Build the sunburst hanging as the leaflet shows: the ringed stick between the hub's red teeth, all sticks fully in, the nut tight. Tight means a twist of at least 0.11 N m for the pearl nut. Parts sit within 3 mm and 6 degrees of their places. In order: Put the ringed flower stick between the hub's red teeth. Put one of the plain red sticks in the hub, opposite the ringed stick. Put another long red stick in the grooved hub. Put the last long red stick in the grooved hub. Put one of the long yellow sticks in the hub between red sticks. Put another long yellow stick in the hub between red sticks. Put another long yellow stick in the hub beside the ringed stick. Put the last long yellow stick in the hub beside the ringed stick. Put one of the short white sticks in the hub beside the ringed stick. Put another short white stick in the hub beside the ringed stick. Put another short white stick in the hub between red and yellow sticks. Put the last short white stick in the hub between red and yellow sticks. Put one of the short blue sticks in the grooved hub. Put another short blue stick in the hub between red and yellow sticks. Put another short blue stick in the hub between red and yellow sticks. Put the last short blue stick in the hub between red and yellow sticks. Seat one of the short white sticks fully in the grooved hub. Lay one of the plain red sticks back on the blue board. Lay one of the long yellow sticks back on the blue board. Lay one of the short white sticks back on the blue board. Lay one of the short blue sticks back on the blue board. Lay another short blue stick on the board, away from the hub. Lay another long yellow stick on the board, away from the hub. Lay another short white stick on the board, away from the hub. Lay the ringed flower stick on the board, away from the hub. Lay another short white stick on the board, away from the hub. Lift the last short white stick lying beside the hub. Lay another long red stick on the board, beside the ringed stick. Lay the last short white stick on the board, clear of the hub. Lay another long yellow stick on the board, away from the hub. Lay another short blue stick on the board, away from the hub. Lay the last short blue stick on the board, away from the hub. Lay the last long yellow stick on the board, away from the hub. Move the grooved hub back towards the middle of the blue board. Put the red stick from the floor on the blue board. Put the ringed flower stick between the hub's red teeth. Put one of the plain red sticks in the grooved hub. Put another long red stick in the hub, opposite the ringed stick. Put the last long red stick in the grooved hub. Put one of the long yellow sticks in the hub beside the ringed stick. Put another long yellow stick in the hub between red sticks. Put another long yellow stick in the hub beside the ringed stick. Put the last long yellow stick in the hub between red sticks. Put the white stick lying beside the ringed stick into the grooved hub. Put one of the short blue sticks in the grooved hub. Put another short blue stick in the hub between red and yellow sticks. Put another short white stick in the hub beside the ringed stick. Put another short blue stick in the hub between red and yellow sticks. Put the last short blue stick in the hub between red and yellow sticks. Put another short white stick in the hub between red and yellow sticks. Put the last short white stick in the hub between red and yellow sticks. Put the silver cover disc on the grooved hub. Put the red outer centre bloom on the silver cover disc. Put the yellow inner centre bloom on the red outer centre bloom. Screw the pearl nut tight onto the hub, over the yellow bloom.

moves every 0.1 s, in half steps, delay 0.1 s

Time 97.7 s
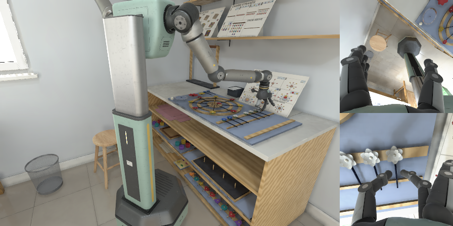C522 R659614539509599505587489549017t500481645i523600631m500516646r477601631e567548509 L446498639500600500585500447126t500576645i523426647m500426647r477426647e378424609

R498498501
hold
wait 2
R497510499t500503500i500502498m500497500r500501499
R497522499t500504500m500496500
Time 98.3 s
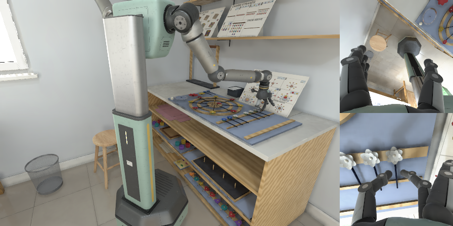C522 R659615539509599505587489549017t500482645i523600631m500516646r477601631e567548509 L446498639500600500585500447126t500576645i523426647m500426647r477426647e378424609

R497522499t500504500m500496500
R497518499t500504500m500496500r500502498
Rt500504500i500503497m500496500
Rt500504500m500496500
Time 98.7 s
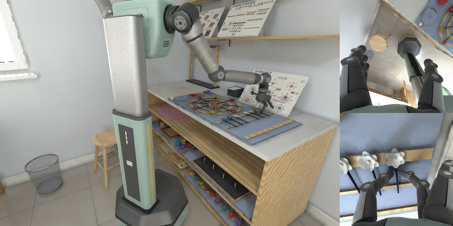C522 R659619539509599505587489549008t500486644i523599632m500512646r477600631e568547509 L446498639500600500585500447126t500576645i523426647m500426647r477426647e378424609

Rt500504500m500495500
Rt500504500m500495500
Rt500499501m500499500
Rt500502499i500503497m500495497r500502498
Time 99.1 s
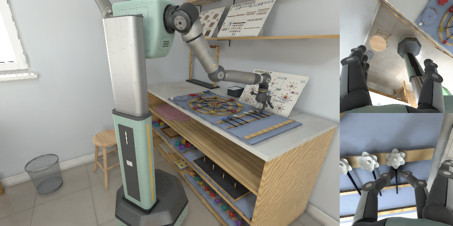C522 R659619539509599505587489549002t500489645i523599632m500509647r477600632e568547509 L446498639500600500585500447126t500576645i523426647m500426647r477426647e378424609

R499502498t500505497i500499500m500491495r500498501
Ri500496503r500495504
Ri500494504r500493505
Ri500496503m500492497r500495504
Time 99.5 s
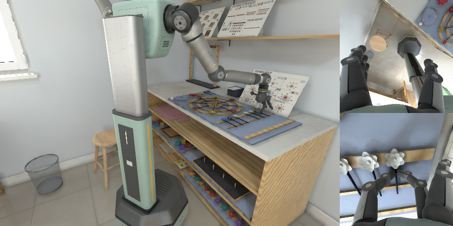C522 R659619539509599505587489549001t500489644i523591639m500507646r477591639e568547509 L446498639500600500585500447126t500576645i523426647m500426647r477426647e378424609

Rt500505499i500498501r500497502
R499492498
R500484500i500501500
R500474500502502499500r500498501
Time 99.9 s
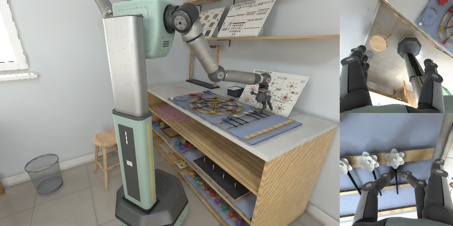C522 R659618539509599505587489549001t500489644i523586642m500508646r477589640e568547509 L446498639500600500585500447126t500576645i523426647m500426647r477426647e378424609

R496468502500504500500r500497502
R485468514500508500500i500500499r500496502
R470470533500516500500i500498501r500496502
R452478556500528500500t500505498i500496502
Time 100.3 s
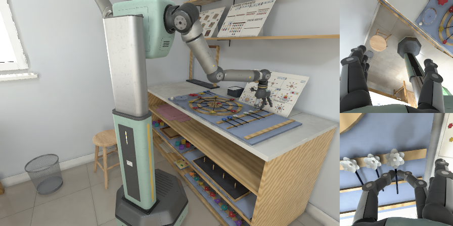C522 R656611543510599505590489542001t500489645i523587641m500508646r477585642e564549510 L446498639500600500585500447126t500576645i523426647m500426647r477426647e378424609

R437484574500540500500i500494503r500497502
R425492587500546500500r500496502
R416496596498550501500i500495502
R414498600498552501500i500495502r500499500
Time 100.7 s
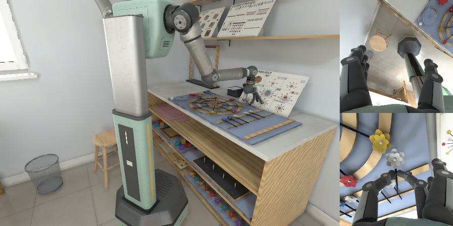C522 R640609561511599501599489510001t500489645i523582643m500508646r477581644e557552514 L446498639500600500585500447126t500576645i523426647m500426647r477426647e378424609

R416498601500552500500r500499500
R417500598500552500500r500498500
R417500598500552500500
R417502598500550500500r500498501
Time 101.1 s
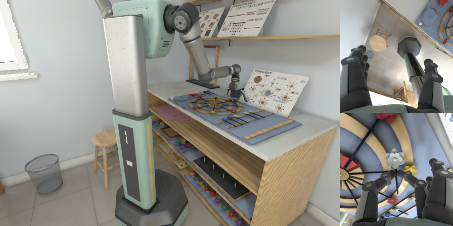C522 R622610584511599497595489471001t500489645i523578645m500508646r477579644e554550524 L446498639500600500585500447126t500576645i523426647m500426647r477426647e378424609

R419506592500548500500
R431512577500542500500
R447514560500532500500
R464512540500520500500
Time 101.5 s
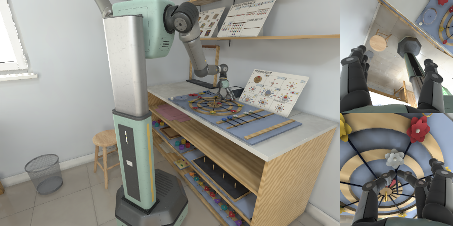C522 R607612601509599493581489442001t500489645i523578645m500508646r477578645e549544539 L446499639500600500585500447126t500576645i523426647m500426647r477426647e378424609

R480508519501510502500
R493504504501504502500
hold
hold
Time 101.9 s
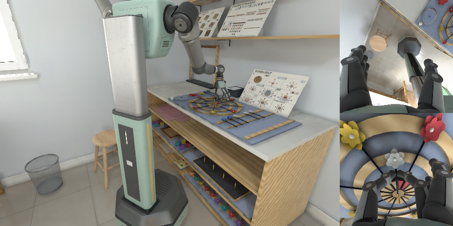C522 R605614604508599493578489438001t500489645i523578645m500508646r477578645e548542542 L446498639500600500585500447126t500576645i523426647m500426647r477426647e378424609

hold
hold
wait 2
R502498495
hold
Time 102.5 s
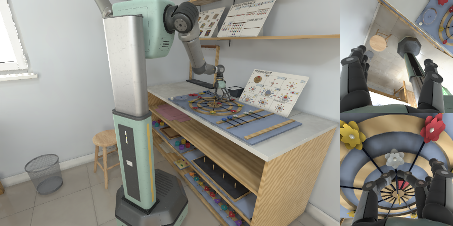C522 R604614604508599493578489439001t500489645i523578645m500508646r477578645e548542542 L446498639500600500585500447126t500576645i523426647m500426647r477426647e378424609

hold
hold
R500508496
R501516493
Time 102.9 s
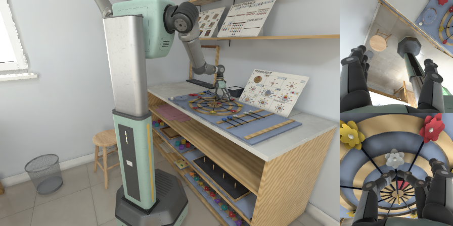C522 R605614604508599493578489439001t500489645i523578645m500508646r477578645e548542542 L446498639500600500585500447126t500576645i523426647m500426647r477426647e378424609

R499516494
R500514496
R498510496
R500506496
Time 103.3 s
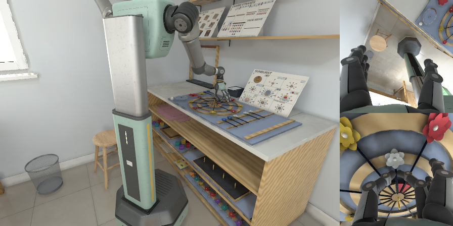C522 R605618603508599493578489439001t500489645i523578645m500508646r477578645e547542542 L446498639500600500585500447126t500576645i523426647m500426647r477426647e378424609

R499502494
R495500491
hold
hold
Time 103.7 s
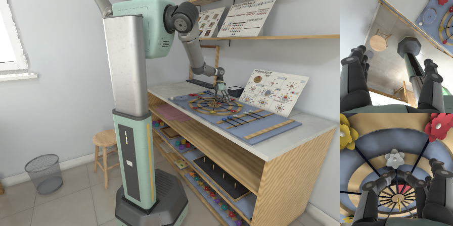C522 R604619603508599493578489439001t500489644i523578645m500508646r477578645e546543542 L446498639500600500585500447126t500576645i523426647m500426647r477426647e378424609

hold
Rt500503499m500496499
Rt500501500m500499500
Rt500499500m500501500
hold
Rt500498500m500501500
Rm500501500
Rt500494500i500502499m500505500r500502499
Rt500492500i500512494m500506500r500513493
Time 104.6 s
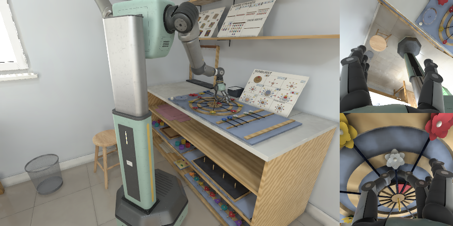C522 R604619603508599493578489439006t500487645i523578645m500510647r477578645e546543542 L446498639500600500585500447126t500576645i523426647m500426647r477426647e378424609

Rt500491500i500517491m500506500r500516491
Rt500493500i500516490r500519488
Rt500494500i500512491r500513491
Ri500508493r500509493
